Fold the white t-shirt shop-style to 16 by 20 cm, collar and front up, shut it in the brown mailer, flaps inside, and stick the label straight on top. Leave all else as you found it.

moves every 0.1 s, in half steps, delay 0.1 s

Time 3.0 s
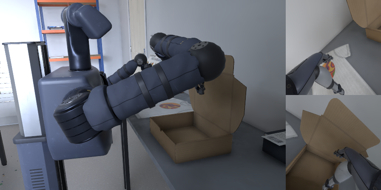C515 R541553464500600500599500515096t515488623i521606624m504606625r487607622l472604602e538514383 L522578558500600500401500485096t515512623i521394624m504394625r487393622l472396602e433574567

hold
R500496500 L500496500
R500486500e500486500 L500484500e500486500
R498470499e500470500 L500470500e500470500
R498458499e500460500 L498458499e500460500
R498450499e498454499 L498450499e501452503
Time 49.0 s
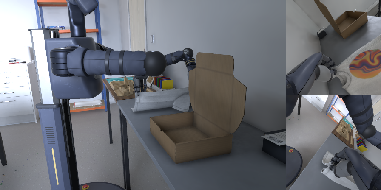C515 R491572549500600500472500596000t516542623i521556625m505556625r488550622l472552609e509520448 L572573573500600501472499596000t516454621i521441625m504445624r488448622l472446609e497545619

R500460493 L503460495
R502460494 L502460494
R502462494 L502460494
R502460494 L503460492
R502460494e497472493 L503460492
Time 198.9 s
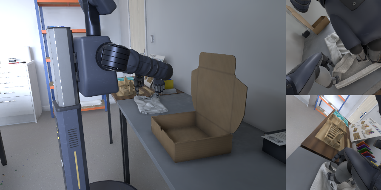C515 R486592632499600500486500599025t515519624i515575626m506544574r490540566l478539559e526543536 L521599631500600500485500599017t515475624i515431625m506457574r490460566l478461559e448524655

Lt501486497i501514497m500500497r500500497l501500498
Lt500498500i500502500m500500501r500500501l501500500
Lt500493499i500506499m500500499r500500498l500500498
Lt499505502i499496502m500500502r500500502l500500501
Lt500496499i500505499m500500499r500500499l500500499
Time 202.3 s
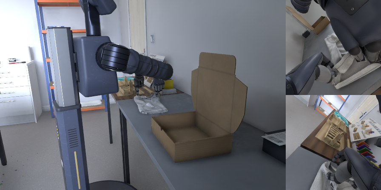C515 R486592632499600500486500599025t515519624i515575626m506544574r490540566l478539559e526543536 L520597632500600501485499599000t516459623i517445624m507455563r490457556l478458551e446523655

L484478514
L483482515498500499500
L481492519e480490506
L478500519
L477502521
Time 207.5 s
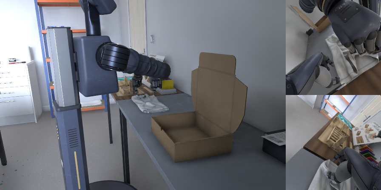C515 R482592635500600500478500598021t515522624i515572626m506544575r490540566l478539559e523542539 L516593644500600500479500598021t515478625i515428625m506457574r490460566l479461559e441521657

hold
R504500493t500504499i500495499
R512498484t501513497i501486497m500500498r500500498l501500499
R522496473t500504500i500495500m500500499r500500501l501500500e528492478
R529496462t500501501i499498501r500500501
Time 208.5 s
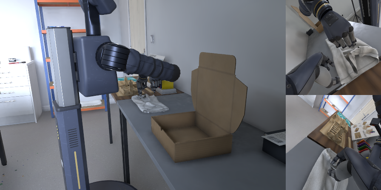C515 R493596620500600500479500598006t515531624i516560626m506543574r490540566l479539559e535545525 L516593644500600500479500598021t515478625i515428625m506457574r490460566l479461559e441521657

R509534494t500503500
R502524501t500501500i500497499
Rt501508498i502490497m500500498r500500498l500500499
Rt500502500i500501500m500500501r499500500l500499500
Rt500505499i500496499m500500499r500500499
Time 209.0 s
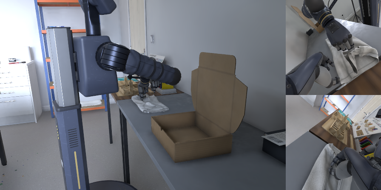C515 R494601620500600500479500598000t516537623i517553624m506543573r490540565l479539559e535547524 L515593644500600500479500598021t515478625i515428625m506457574r490460566l479461559e441521657

Rt499498501i499505501m500500501r500500501l500500501
R500500504i499504501
R497500512
R496500521
R496500528
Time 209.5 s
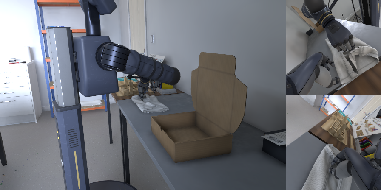C515 R493601622500600500479500598000t515535624i516558625m506544574r490540566l479539560e533547526 L516593644500600500479500598021t515478625i515428625m506457574r490460566l479461559e441521657

R496498533
R495498535
R495498535
R494500532
R494500532
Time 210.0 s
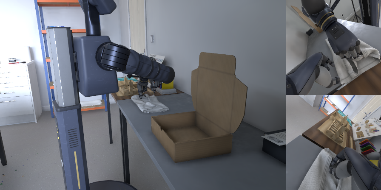C515 R492601632500600500479500598000t515535624i516558625m506544574r490540566l479539560e527547534 L516593644500600500479500598021t515478625i515428625m506457574r490460566l479461559e441521657

R496500533
R495498535e473490528
R493498533e473488528
R494500527
R498500515
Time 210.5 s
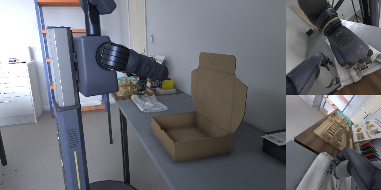C515 R490601641500600500479500598000t515535624i516558625m506544574r490540566l479539560e519545541 L515593644500600500479500598021t515478625i515428625m506457574r490460566l479461559e441521657

hold
hold
hold
hold
R499490497t500498500i500502500 L500502500
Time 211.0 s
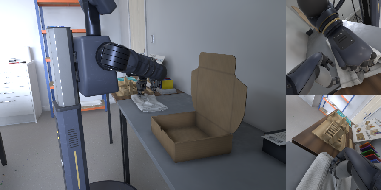C515 R490601641500600500479500598000t515535624i516558625m506544574r490540566l479539560e519545542 L516593644500600500479500598021t515478625i515428625m506457574r490460566l479461559e441521657

R500480493t500496500i499504500 L500504500t500499500i500501500
R499468487 L498506499
R495466485499498502500t500496500i499504500 L498506499502498501500
R483478482t500494500i499506500 L498508499
R471494479t500496500i499504500 L500510500
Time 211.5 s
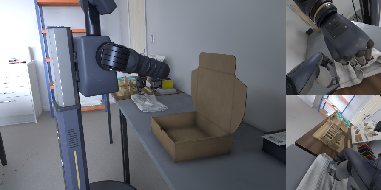C515 R488594638500600500478500598009t515529624i515564625m506544574r490540566l479539560e523542540 L515595644500600500478500598020t515478625i515429625m506457574r490460566l479461559e441522657

R466502479t500493500i500508500 L500512500
R468508480 L498514499
R481522485 L498520499
R492534495 L498524499
R497534498e496510500 L501522498
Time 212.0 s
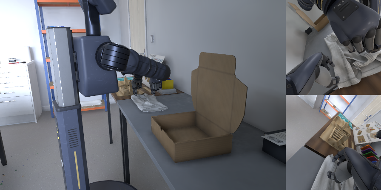C515 R482598634500600500478500598020t515523624i515571625m506544574r490540566l479539560e523546538 L515600644500600500478500598020t515478625i515429625m506457574r490460566l479461559e441524657

R497526501 L500516500
R500514500 L500508500
hold
hold
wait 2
R500500500500502500500
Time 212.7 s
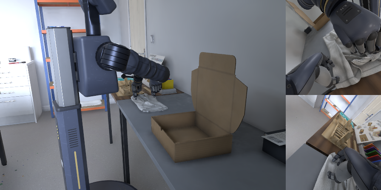C515 R482602634500600500478500598020t515523624i515571625m506544574r490540566l479539560e522546538 L515602644500600500478500598020t515478625i515429625m506457574r490460566l479461559e442526657

L500502500499502497500
L500504500
hold
L500504500
R498502499
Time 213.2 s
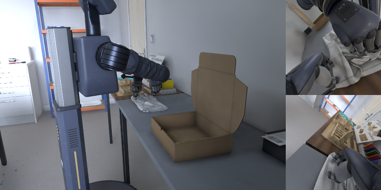C515 R482602634500600500479500598020t515523624i515571625m506544574r490540566l479539560e522546538 L515603644501600500479500598020t515478625i515429625m506457574r490460566l479461559e442526657

R500502496 L500504496
R503500492 L500504493
R505500489 L501502491
R504502486 L502504489
R506502483 L503504488
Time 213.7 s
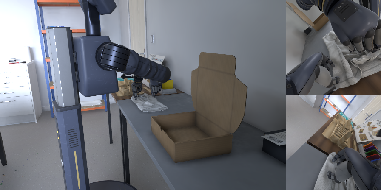C515 R482602631500600500479500598020t515523624i515572625m506544574r490540566l479539560e524547536 L516603642501600500479500598020t515478625i515429625m506457574r490460566l479461559e442526656

R507502481 L502504485i499499501
R506502480 L504504483
R507502478 L504504483t501500500
R507502478 L504504483i500498500
R507502481500500500500 L504504483
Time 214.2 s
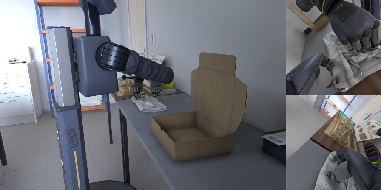C515 R484602626500600500479500598020t515523624i515572625m506544574r490540566l479539560e528548532 L516603638501600500479500598020t515478625i515430626m506457574r490460566l479461559e442526656

R506502483 L502504485i500497500
R505502484 L503504488t500500499
R503502488 L502504489
R504502490t501499500i500499500 L502504489
Rt501499501
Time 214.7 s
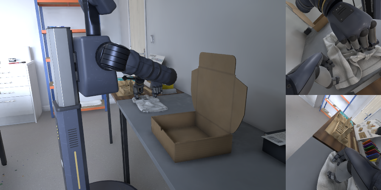C515 R485603622500600500479500598020t515523624i515572625m506544574r490540566l479539560e531549529 L517603635501600500479500598021t515478624i515429625m506457574r490460566l479461559e443527656

R501502498 Lt500499500
Lt500500501i500499500
Ri499499500 Lt500495500i500505499m500500499r500500499
Lt500490499i501511498m500500497r500500497l500500497
R500498500t500498500 L500500500l501500497
R499488502 L499492502t500496499i500505499m500500497r500500497
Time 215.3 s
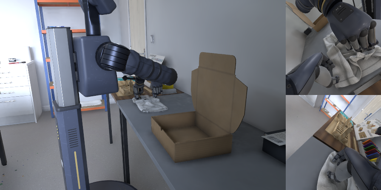C515 R485603622500600500479500598020t515523625i515571625m506543574r490540566l479539560e531548529 L517603635501600500479500598011t515472624i516436624m506457572r490460564l479461558e443527656

R500476504 L498480503501500503500i500501500m500500497r500500497l501499498
R498464506t500500499 L500470504t500502501i500499501m500500497l500500498
R496464514i501500500 L499470509t500507502i499492502m500500503r500500503l500500503
R493480529t500501500 L496484517t500508501i499490501m500500505r500500505l500501504
R494494536 L496496521
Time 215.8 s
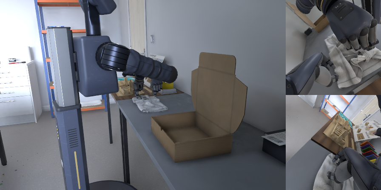C515 R485595624500600500479500598021t515522624i515571625m506543574r490540566l479539560e530545532 L517597637500600500479500598014t515474624i515434625m506457571r490460563l479461557e442524657

R497500524 Li500497500m500500502
L498502503l500500501
L499500497
hold
hold
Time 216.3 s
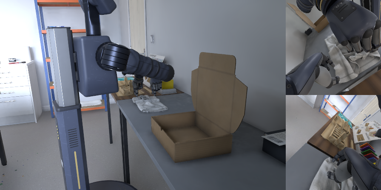C515 R484595628500600500479500598020t515522625i515571625m506543574r490540566l479539560e528545534 L516597639500600500479500598020t515478624i515429625m506457574r490460566l479461560e441524657

hold
L500502500
R500502500
R500504500 L500504500
R500504500 L500504500
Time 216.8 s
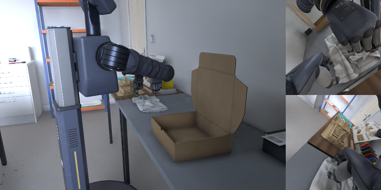C515 R484596629500600500479500598020t515522625i515571625m506543574r490540566l479539560e528545534 L516598639500600500479500598020t515478624i515429625m506457574r490460566l479461560e441525657

R500504500 L500504500
hold
R501502498 L500502500
R500504500 L500504500
Rt500504500i500498500 Lt500498500i500502500
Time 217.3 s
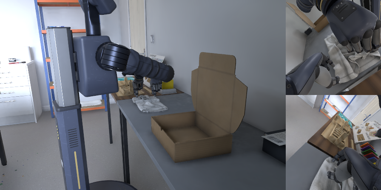C515 R484597629500600500479500598020t515522625i515571625m506543574r490540566l479539560e527545534 L516599639500600500479500598020t515478624i515429625m506457574r490460566l479461560e442525657

R498502499t501511498i501490498m500500498r500500498l500500498 L500502500t501490498i501510498m500500498r500500498l500500498
R499502497t500505499i500496499m499500500r500501500l500500499 L498504499t500497500i500503500m500499500r499500500l500500499
R501504498t499497500i499502500m500500501r500500501 L498504499t501489498i501510498m500500498r500500498l500500498
R500504500t499498501i499502501m500500501r500500501 L500504500t499501501i499499501m500500501r500500501l500500501
R500504500t500506499i500495499m500500499r500500499l500500499 L500506500t500493498i500507498m500500499r500500499l501500500
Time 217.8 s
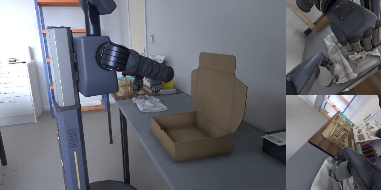C515 R484598628500600500479500598014t515526624i515568625m506543574r490540566l478539559e527546534 L516600639500600500479500598007t516469623i516438624m507456573r490460564l478461558e442526657

Rt500501500i500501500m500501500r500500499l500500501 L501506498t499502501i499499501m500500501r500500501l501500501
Rt501510498i501491498m500500499r500500499l501500500 L500506500t499503501i499497501m500500501r500500501l500500501
R500500500t500499501i500500501m500500501r500500501l501500501 L500506500t500502501i500497501
Rt500499501i500499501 L500506500t501492498i501508498m500500499r500500499l500500499
R500502500t500506499i500495499m500500499r500500499l500500499 L500506500t500496499i500504499m499500500r500500501l501500500
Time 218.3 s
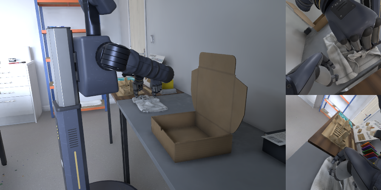C515 R484598629500600500479500598006t515532624i516563625m506543574r490540566l479539559e527546534 L516602639500600500479500598009t515470624i515436625m507457574r490460566l478461560e442527656

R500504500t500499500i499500500m500500501r500500501l500500501 L500506500t501491498i501508498m500500498r500500498l501499498
Rt500506498i500495498m500500499r500500499l500500499 L501506498t500503501i500497501m500500501r500500501l500500501
R500504500t500497501i500502501m500500501r500500501l500500501 L501506498t501495499i501505499m500500499r500500499l500500499
R500504500t501506499i501495499m500500499r500500499l500500499 L500506500t499502501i499498501m500500502r500500501l500500501
R498506499t501515495i502487495m500500497r500500497l500500498 L500506500t500493498i501506498m500500499r500500498l500500499
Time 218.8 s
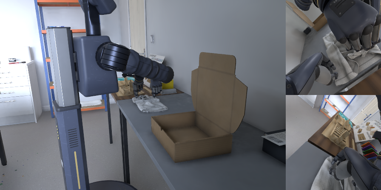C515 R484599629500600500479500598003t515534623i516561624m506543574r490540566l479539559e527547534 L516604639500600500479500598000t516463622i517444624m506457573r490460565l479461559e442528656

R498506499t502517494i503484494l501500497 L498506499t501488496i502511496m500500497r500500497l500500497
R500508500t501508497i501493498m500500497r500500497 L500508500t501493498i501507498l501500497
Rt499489503i498509503m500500502r500500502l500500502 Lt500499500i500500501m500500497r500500497l501499497
R500500500i498509503r500500502l500500502 L500500500t499502501i499498501m500500497r500500497l501499498
Rr500500502 Lm500500497l500500498
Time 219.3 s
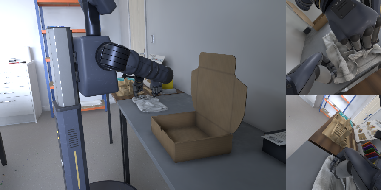C515 R484601628500600500479500598000t516538623i516557624m506543572r490540564l479539558e527547534 L516604639500600500479500598000t516459622i517448623m506457569r490460561l479460555e443528656

Rm500500502r500500502l500500501 Lt500499500m500500497r500499497l500500498
Lm500500497l500499498
hold
Rt500499500i500501500
R500494500t500496500i500504500 L500498500t501500501i500499501m500499500r500499500
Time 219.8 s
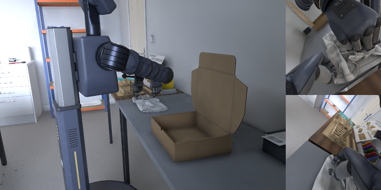C515 R484600629500600500479500598006t515532624i516562625m507543575r490540566l479539559e527547534 L516604639500600500479500598000t515460622i517447623m507456565r490459558l479459552e442528656

R500486500t500499500i500502500 L500490500t500503501i499496501m500499503r500500502l501501503
R502480501t500494500i499506500 L499478502t500514502i499486502m500500504r500501506l500501503
R500476504t500498500i499502500 L498468503m500501508r500501505l500501506
R499478513t500495500i499505500 L497472508t500510501i499490501
R496486521i500503500 L496482514t500507500i499493500r500500502l500501503
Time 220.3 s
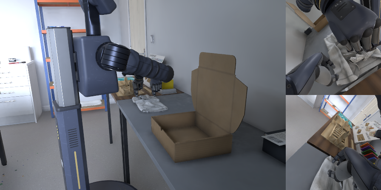C515 R484595630500600500479500598014t515526624i515567625m507544575r490540566l479539559e527545535 L516598640500600500479500598013t515473625i516433625m507457573r490460563l479461558e441526657

R496496526 L496492517r500500502
R497506527 L496502517r500500502l500500501
R495516518 L497512512
R497528508 L500522504
R500530500 L500524500
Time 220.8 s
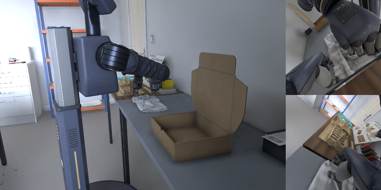C515 R483598635500600500479500598017t515524624i515569625m507544575r490540566l479539559e522546539 L515600644500600500479500598020t515477624i515428625m507457574r490460566l478461560e441527657

R501526498 L502518501
R502516501 L502510501
L500504500
hold
L498500499
R501500498
